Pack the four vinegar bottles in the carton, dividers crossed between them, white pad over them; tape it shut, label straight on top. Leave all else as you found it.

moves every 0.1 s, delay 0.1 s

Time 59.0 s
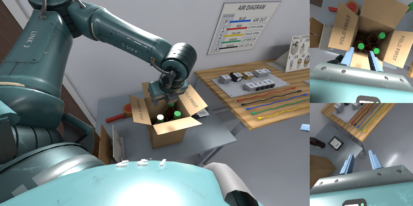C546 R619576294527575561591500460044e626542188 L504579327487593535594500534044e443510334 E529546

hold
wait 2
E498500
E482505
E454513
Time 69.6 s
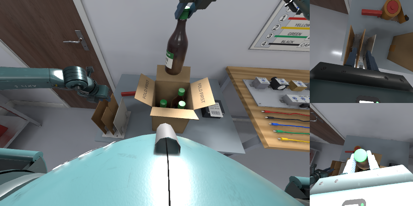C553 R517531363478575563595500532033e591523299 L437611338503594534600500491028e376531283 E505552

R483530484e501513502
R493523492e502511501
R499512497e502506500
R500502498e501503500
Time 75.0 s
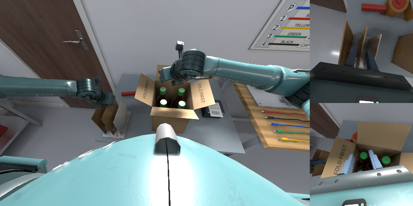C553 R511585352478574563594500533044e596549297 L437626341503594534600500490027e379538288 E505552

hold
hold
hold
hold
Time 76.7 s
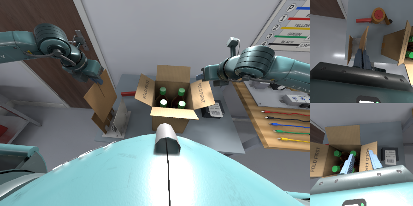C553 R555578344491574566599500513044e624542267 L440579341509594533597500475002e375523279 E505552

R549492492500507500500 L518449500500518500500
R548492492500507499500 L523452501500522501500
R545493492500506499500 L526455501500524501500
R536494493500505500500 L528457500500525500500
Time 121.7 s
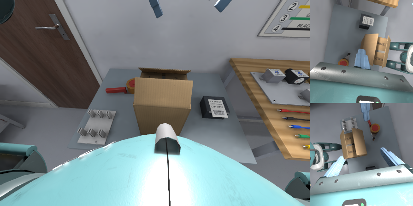C553 R533517342450587504508500600109e599515292 L503529355547588494488500401000e425507311 E505552

R500519500e500518500 L500518500e500518500
R500518500e500518500 L500518500e500518500
R500517500e500518500 L500518500e500518500
R500517500e499517500 L500517500e500518500
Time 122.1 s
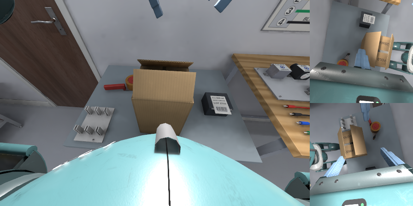C553 R533517342450587504508500600109e599515292 L503529355547588494488500401000e425507311 E505552

R500518500e500518500 L500518500e500518500
R500518500e500518500 L500518500e500518500
R500518500e500518500 L500518500e500518500
R500518500e500518500 L500518500e500518500
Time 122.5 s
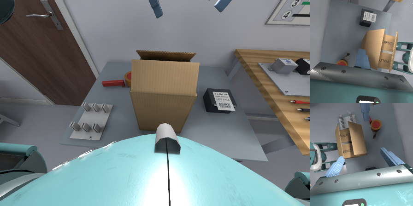C553 R533517342450587504508500600109e599515292 L503529355547588494488500401000e425507311 E505552

R500518500e500518500 L500518500e500518499
R500519500e500519500 L500518500e500519499
R500517500e499518500 L500517500e501519499
R500514500e497517500 L500514500e503517499
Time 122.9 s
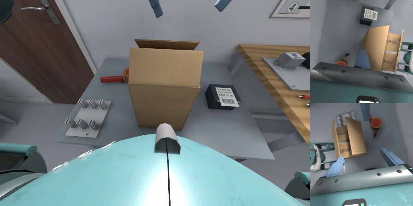C553 R533517342450587504508500600109e599515292 L503528355547588494488500401000e425507311 E505552

R500509500e498511500 L500509500e502512499
Re499505500
hold
R500501500 L500501500
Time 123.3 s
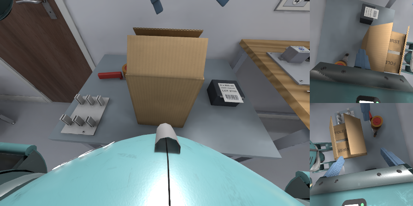C553 R533515342450587504508500600109e598512292 L503526355547588494488500401000e426505311 E505552

hold
hold
R505500500500505500500 L490506503500499499540
R510500500501510501500 L480512507500498498540
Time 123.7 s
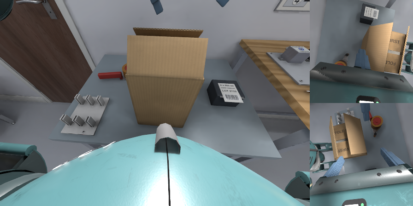C553 R533515342450587504509500600109e599513291 L502527355547588494488500401000e424506310 E505552

R515500500502514502500 L467519511500497497540
R518500500502516502500 L460524514500497497540
R519499500501517502500 L455526515500497496538
R519499500501517502500 L454527515500496496500
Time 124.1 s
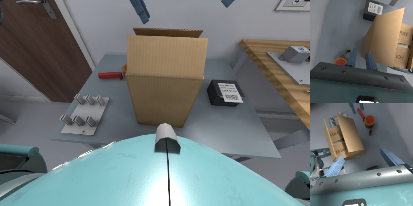C553 R540515342450585518530498595109e607514285 L488535360551586497492500400035e410514309 E505552

R520500500502518501500 L455527516500496496500
R520500500502518501500 L455527516500496496500
R520499500502517502500 L455526515500496496500e476515489
R520499500502517502500 L454526515500496496500
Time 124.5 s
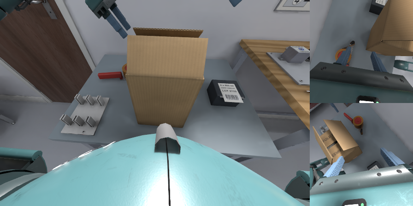C553 R548515342455583533554496584109e614515278 L468546367557582500498501400060e398522304 E505552

R520500499501518502500 L454526515499496497500
R520500499501518502500 L455528515499496497500
R521499500502517502500 L456529515500496496500
R521499500502517502500 L459531514500497496500
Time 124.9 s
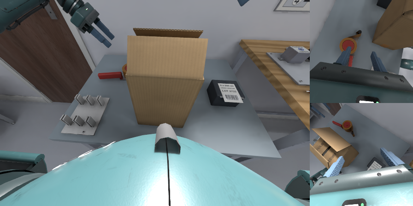C553 R557515341463581546574496567109e619517271 L449558373561579503504500400060e392529301 E505552

R520500499501517501500 L469539512500497497500
R521500499501518501500 L480547509
R521500499502518502500 L492552506
R521500499502517502500 L501551503
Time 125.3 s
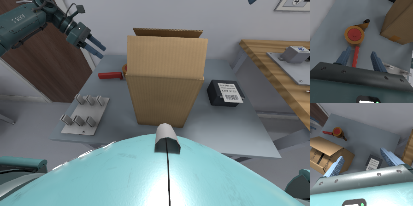C553 R566514341475578557589496545109e622517266 L437576378564577505508500400060e392538301 E505552

R521500499502517502500 L505542501
R521500498501517502500 L504529500
R521500498501517502500e504497489 L502514500
R521500498502517501500e504498490
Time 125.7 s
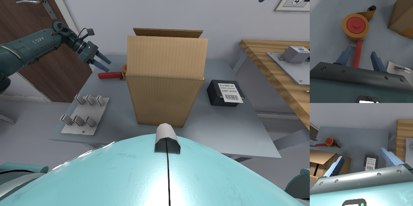C553 R575514341488576564598499521109e625518261 L439592378564577505508500400060e393544301 E505552

R518499498502515501500
R513500499501511501500 L500500500
R507500500500506501500
hold
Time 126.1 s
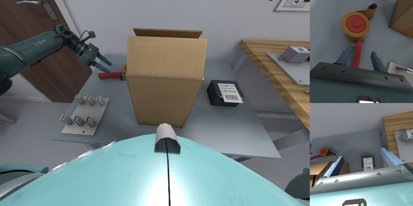C553 R582514340499574567600500501109e625518260 L439592378564577505508500400060e393544301 E505552

hold
R500500500
L501501501500499500476
L505508502
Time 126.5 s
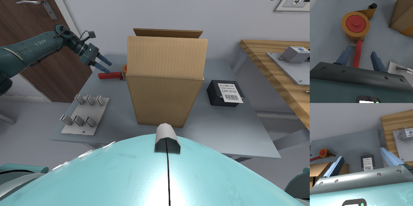C553 R582514340500574567600500500109e625518260 L439592378564577505509500400054e393544301 E505552

L510516503
L513522504500499500500
L513523504
L512522503e508507505
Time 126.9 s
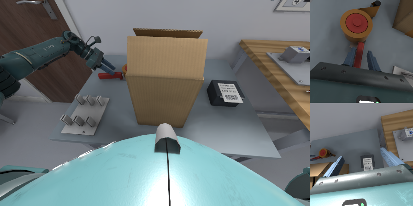C553 R582514340500574567600500500109e625518260 L444600380564577506510500400036e396548303 E505552

L510521502e507506503
L508518502
L506516501
L503510501
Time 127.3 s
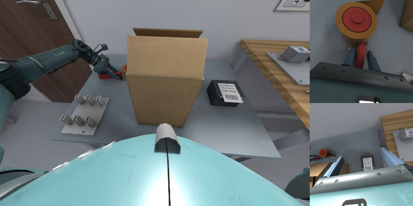C553 R582514340500574567600500500109e625518260 L447609380564577506510500400036e399550305 E505552

hold
hold
L500500499500500500464
hold
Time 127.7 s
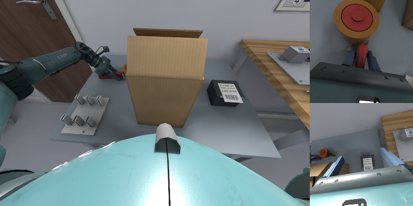C553 R582514340500574567600500500109e625518260 L448609380564577506510500400035e399551305 E505552

hold
L500500500
hold
hold
hold
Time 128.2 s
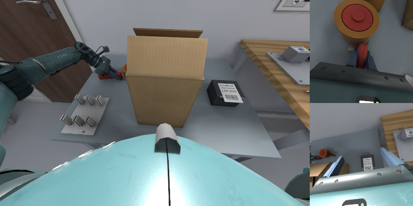C553 R582514340500574567600500500109e625518260 L448609380564577506510500401022e399551305 E505552

hold
L500491500
L500481500
L501467501
L500458500501499498500
L500451500
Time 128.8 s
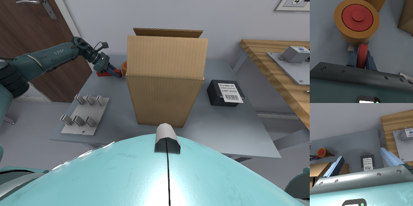C553 R582514340500574567600500500109e625518260 L448600380563578506510500400022e397545304 E505552

L500448500
L500446498
L500446496
L500446493e495476497
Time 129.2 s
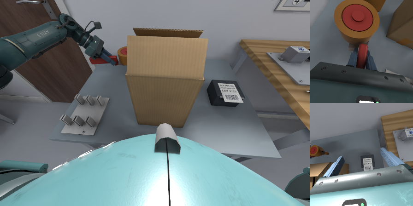C553 R582514340500574567600500500109e625518260 L447579380563577506511500401022e394536303 E505552

L500447491
L499448489
L499448487
L500447487
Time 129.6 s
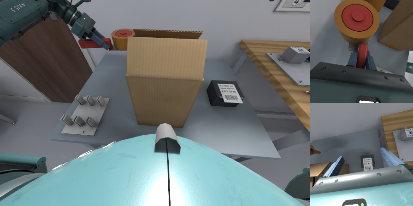C553 R582515340499574567600500500109e626518259 L447557376563577507511500401022e392528301 E505552

L500448487
L500448487
L499448487
L499449487e505477496
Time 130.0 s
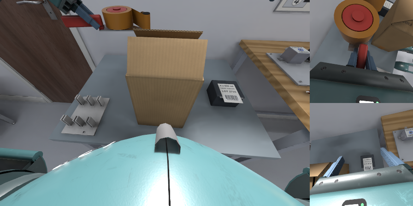C553 R582515340500574567600500500109e626518259 L447535370563577506510500401022e393519299 E505552

L500452488e507477496
L500461490
L500473493500500498500
L499486497
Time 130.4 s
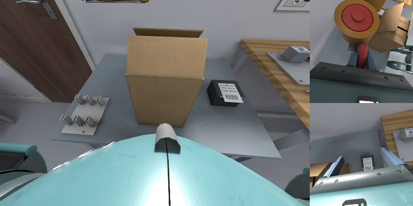C553 R582514340500574567600500500109e625518260 L446516366563577506510500401022e396510299 E505552

hold
hold
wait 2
E500498
E505481
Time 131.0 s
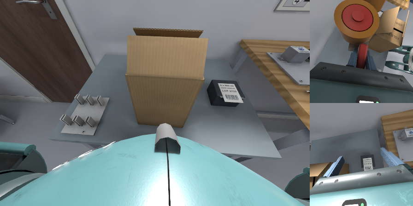C553 R582514340500574567600500500109e625518260 L446515365564577506510499401022e396510299 E505552

E512452
L500498500501500498500 E520423
E524408
E522416
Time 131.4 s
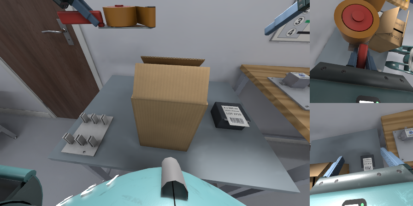C538 R589519331504574567600500494109e627523248 L455520366564576502504500400022e401515302 E508537

E515444
hold
hold
hold
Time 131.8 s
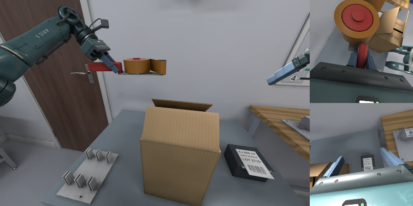C527 R594524325507574566599500489109e628527240 L463524366564576499498500400022e405520306 E511526

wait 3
B499500500
B493496500
B482490500
B470483500
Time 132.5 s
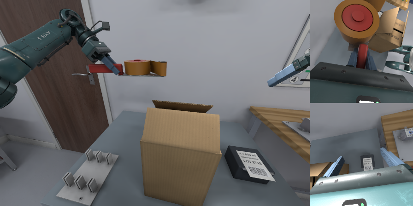C527 R594524325508575566599500488109e629527238 L463524366565576499498499400022e406520304 E511526

B459477499
B451473499
B447471499
B447470500
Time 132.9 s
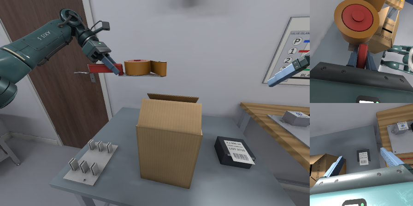C527 R594524325508574566599500488109e629527236 L463524366564576499498500400022e406520303 E511526

B452472500
L500499500 B458476499
B468482499
B479489500
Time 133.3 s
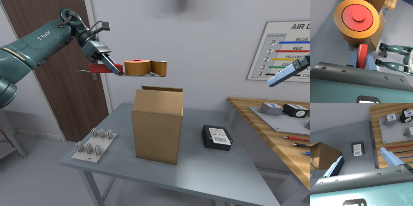C527 R594524325507574567599500488109e628527239 L463524366564577499498500400022e405520305 E511526

hold
hold
hold
hold
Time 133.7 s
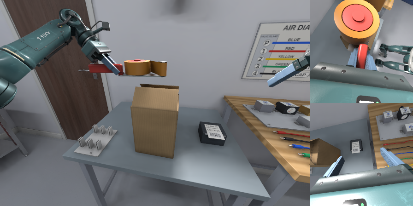C527 R594524325508574566599500488109e628527240 L463524366565576499498500400022e405520306 E511526

hold
hold
hold
R490501504500497500500 L497495499504502500500
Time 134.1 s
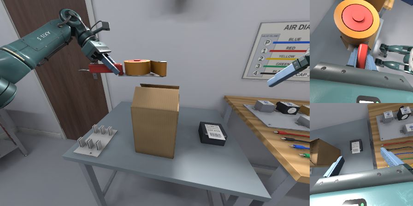C527 R594524325508574566599500488109e628527240 L463524366564576499498500400022e405520306 E511526

R479501509500494500500 L494491498509505502500
R466502515500490500500 L490486498514507504500
R457503519500487500500 L488482498517509505500
R452504521500486500500 L487480498519510506500
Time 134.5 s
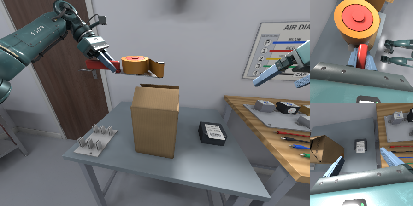C527 R581525331498575567600500502109e625526248 L459519366560580507488518402022e403517304 E511526

R452503522500486500500 L487481498519510506500
R451503522500486500500 L488480498519510506500
R451504521500486500500e481493528 L488480498519510505500
R452504521500486500500 L488480499519510505500
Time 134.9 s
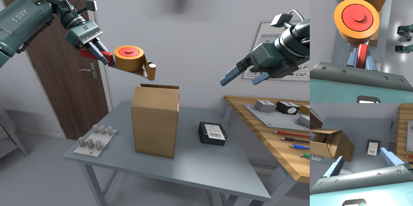C527 R560526340485575564597500523109e617523261 L454511365554582521470542414022e401514300 E511526

R452503521500486500500 L488482500518510506500
R451503521500485500500 L490482502518510506500
R452503521500485500500 L490484505519510506500
R452503520500486500500 L490485508519510505500
